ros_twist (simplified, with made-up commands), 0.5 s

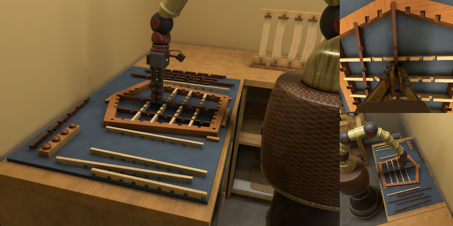R 600 -25 53, -2 10 -99, 7 -99 -10, 9. Base. Camera 181 1062 537, 29 -86 -42, -94 -34 4

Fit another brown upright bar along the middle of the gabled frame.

twist: {linear: {x: 0.000, y: 0.008, z: -0.013}, angular: {x: -0.16, y: -0.02, z: 0.00}}
gripper: {position: 0.000}
cmd_vel: {linear: {x: 0.000, y: 0.000}, angular: {z: 0.000}}
